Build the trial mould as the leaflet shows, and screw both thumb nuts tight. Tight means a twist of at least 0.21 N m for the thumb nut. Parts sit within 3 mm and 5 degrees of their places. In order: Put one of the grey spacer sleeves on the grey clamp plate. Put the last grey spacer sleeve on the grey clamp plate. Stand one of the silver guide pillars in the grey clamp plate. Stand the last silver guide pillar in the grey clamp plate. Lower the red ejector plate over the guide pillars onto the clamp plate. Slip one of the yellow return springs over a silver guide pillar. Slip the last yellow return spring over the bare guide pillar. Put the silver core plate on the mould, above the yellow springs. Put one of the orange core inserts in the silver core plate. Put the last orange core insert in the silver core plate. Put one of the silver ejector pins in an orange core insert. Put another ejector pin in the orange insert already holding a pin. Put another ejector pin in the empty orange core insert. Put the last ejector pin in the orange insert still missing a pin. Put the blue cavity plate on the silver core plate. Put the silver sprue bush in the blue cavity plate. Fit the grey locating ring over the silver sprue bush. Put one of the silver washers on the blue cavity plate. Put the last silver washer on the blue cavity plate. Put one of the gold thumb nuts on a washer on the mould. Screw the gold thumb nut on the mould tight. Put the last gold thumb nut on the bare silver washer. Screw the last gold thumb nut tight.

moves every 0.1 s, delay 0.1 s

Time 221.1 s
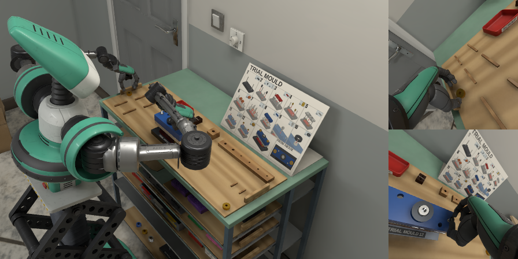C537 R492752578505600492592499539004t518532607i518558607m507545564r490542557l478542552e503708495 L424767683500600500416500446037t515479625i524427625m506427625r490460566l479461559e327704637

R500506500
R500506499
R500506499
R500505500
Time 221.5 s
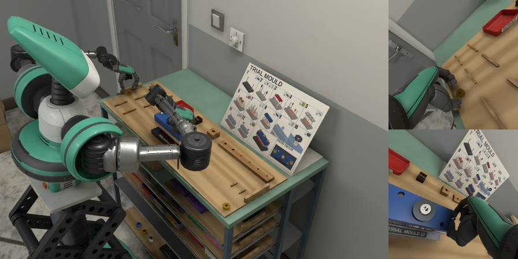C537 R492754578505600492592499539004t518532607i518558607m507545564r490542557l478542552e503709495 L424767683500600500416500446037t515479624i524427625m506427625r490460566l479461559e327704637

hold
hold
hold
R500502499t500502499i500497499 L500508499t500496500i500504500m500504500
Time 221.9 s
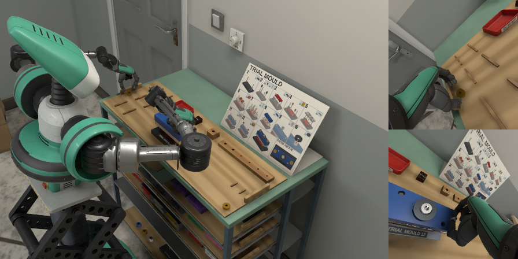C537 R492755578505600492592499539004t517533607i518558607m507545564r490542557l478542552e503709495 L423767683500600500416500446037t515479624i524427625m506427625r490460566l479461559e327704637

Rt500501500i500499500 L499515499t500495500i500505500m500505500
Rt500499500i500501500 L499519499499500500500t500495500i500505500m500505500
R500501500t500498500i500502500 L500515500t500495500i500505500m500505500
R500496500t500497500i500503500 L500510500t500496500i500505500m500505500
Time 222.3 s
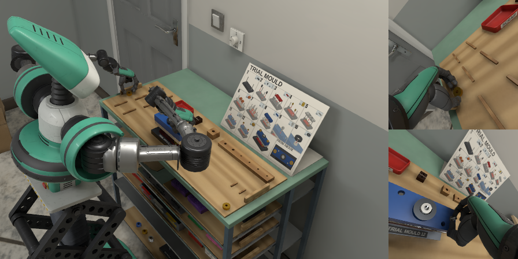C537 R492755578505600492592499539004t517533607i518558607m507545564r490542557l478542552e503709494 L423772682500600500416500446029t515475624i524431625m506431625r490460566l479461559e327705637

R500490500t500496500i499504500 Lt500495500i500505500m500505500
R500483500t500495500i499506500m500499503r500500502l500499502 Lt500501500i500506500m500505500
R500480500t500497500i499505500m500499506l500498503 Li500501500m500503500
R500485500t500499500m500499507r500498506l500499502 Lt500495499i499503499m500502499r500500499
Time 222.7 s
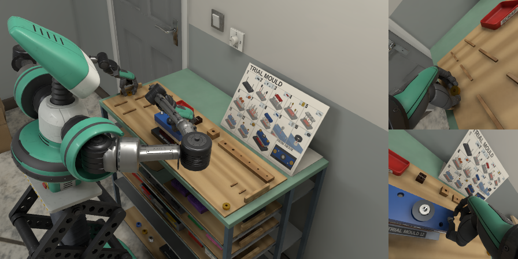C537 R492752578505600492592499539010t517529606i518562607m507544565r490542557l478542552e503708495 L423774682500600499416500446022t515473625i524435626m506436626r490460566l479461559e328705638

R500493500m500500506l501498503 Lt501488497i499503498m500502498r500500497l500500498
Rm500500504r500500504l501498503 Lt501485496i499505498m500503498
Rr500500502 Lm500504498r500500497l500500497
Rr500500502l500500501 Lt501488497i499507498m500505498r500500497
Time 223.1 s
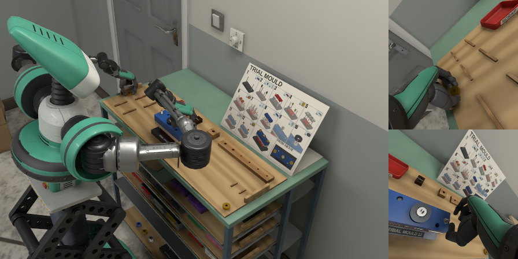C537 R492748578505600492592499539012t517528606i517566607m507543572r490540563l479539556e504707495 L423774682500600499416500446020t515471624i524436625m506437625r490460564l479460558e328705638

Rt500497504i499504506m499500505l500501501 Lr500500497l501499498
Rt500487514i500516516m499501521 Lr500500497l501499498
Rt500475518i503530517m498529545
Rt499467512i506533509m500552545r500500501l500500502 Lr500499497l500500498
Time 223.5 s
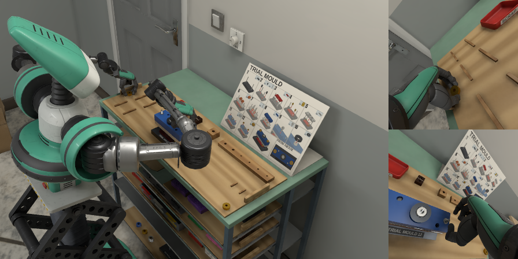C537 R492748578505600492592499539015t517526609i517568611m506543576r490540565l478539558e504707495 L423774682500600499416500446020t515471624i524436625m506437625r490460561l479460555e328705638

Rt500473504m501554529
Rt498485499i504510499m502536509 Lr500499497l500500498
Rt498493498m501519500
Rt498498499i501501500l501500500
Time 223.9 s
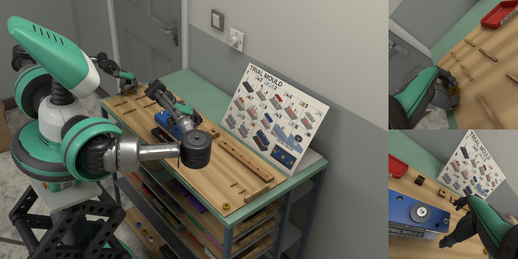C537 R492748578505600492592499539092t517491624i522604624m506594626r490540566l478539559e504707495 L423774682500600499416500446020t515471624i524436625m506437625r490459558l479460553e328705638

Rt499503501i501496501m500501499 Lr499499499l500499499
R503499493500498500500t500511501i500491501m500492500 L500493499
R508498483500496501500t500516501i500488501m500488500 L500483499
R515501469501494501500i500488500m500488500e502497454 L506474490500498500500
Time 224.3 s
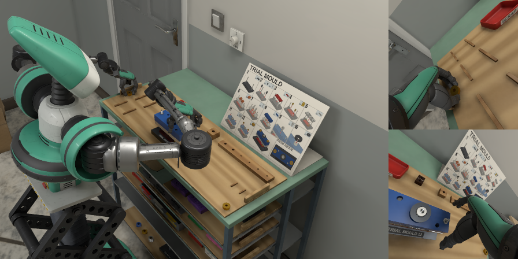C537 R492748578505600491592499540095t515492624i524601625m506603625r490540566l479539560e504707494 L423774682500600499416500446020t515471624i524436625m506437625r490458556l478459551e327705638

R521507458502491501500t500511500i500489500m500488500 L514469477500495500500
R524511451502489501500t500512500i500489500m500488500 L523471464501493500500
R524514449501489501500t500514500i500489500m500488500 L527478456501491500500
R525514450501489501500t500512500i500489500m500488500 L530483453500490500500
